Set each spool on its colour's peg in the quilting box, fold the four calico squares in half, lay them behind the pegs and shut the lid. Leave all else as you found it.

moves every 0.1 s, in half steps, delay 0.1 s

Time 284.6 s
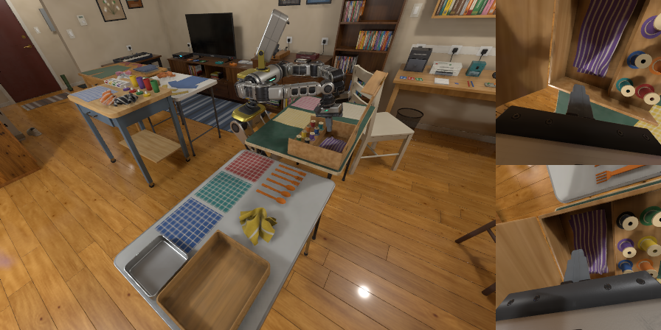C539 R596638485520597486421524556000e514591506 L623638523523595480422531555000e605597605

R485500536502500502540 L485500534502500502540
R477500556502500504538 L475500552504500506540
R471500570504500504500 L469500568506500508533
R467500583504500506500e472486494 L463500579508500508500
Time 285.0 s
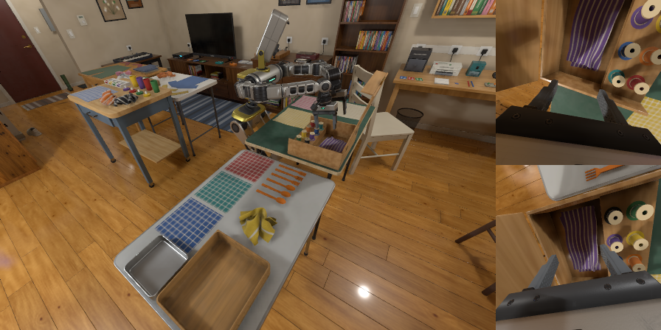C539 R592638494518598487420522556078e512591505 L619638531521596482422528555079e610597611

R461498591504502506500e478482496 L459500585508500508500
R461498595506502506500e482486498 L457498587508500508500
R461500593506500506500e488490500 L457500589510500510500
R463502593506500508500e496490502 L457500589510500510500
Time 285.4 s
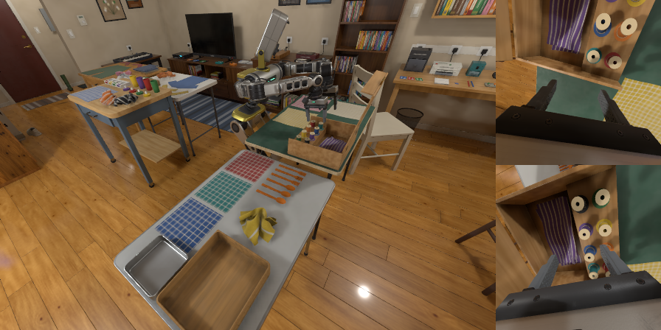C539 R584637513514598490420517558078e507588503 L610638549516598487420521557079e619597623

R463502595506500508500e502488504 L459502589510500510500
R466506597506500506500 L463506591510500508500
R470510598506500506500 L469512594510500508500e521504562
R476516598506502506500 L475516594508500508500
